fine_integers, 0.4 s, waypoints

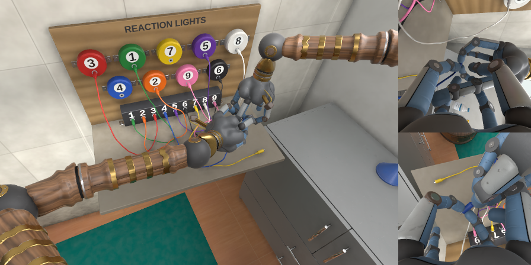R 689 -216 161, -10 16 -98, 84 54 0, 7, tips 0 -13 162, 124 0 174, 0 13 162, -116 0 177. L 659 -172 200, 52 -79 -34, 72 19 66, 31, tips 0 26 179, 26 0 179, 0 -25 179, -25 0 179. Base. Camera 169 185 821, 60 -24 -77, -33 -94 4
68853,-21585,16075,-14307,-26079,-1391,659,0,-1292,16220,12379,15,17428,25,1327,16227,-11574,15,17727,65928,-17239,20047,14881,12122,-1402,3136,0,2570,17877,2584,0,17907,-18,-2525,17931,-2489,-31,17909,0,0,0

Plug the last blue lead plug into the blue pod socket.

68792,-21492,16102,-14480,-25964,-1414,0,0,-576,15710,12902,26,17040,26,176,15427,-11563,15,17736,66712,-18385,17697,14952,12117,-1399,1936,0,2157,17728,2041,0,17640,-18,-1981,17705,-1972,-32,17727,42,-5,5
